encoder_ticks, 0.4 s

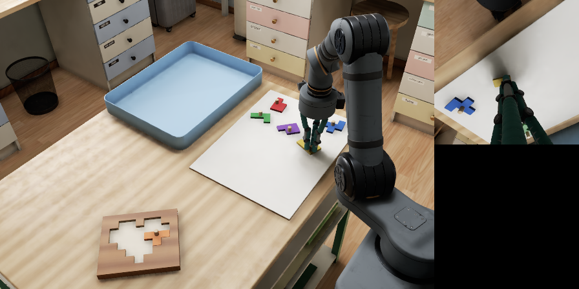R joints 17 25 20 120 -12 47 114, 435 -252 35, 0 1 -100, -18 98 1, 11. Torso joints 652. Camera 24 652 957, 48 -55 -68, -78 -62 -5
2244,2337,2277,3418,1913,2577,3350,11,652

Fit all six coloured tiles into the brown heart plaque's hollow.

2245,2335,2268,3413,1909,2592,3347,6,653
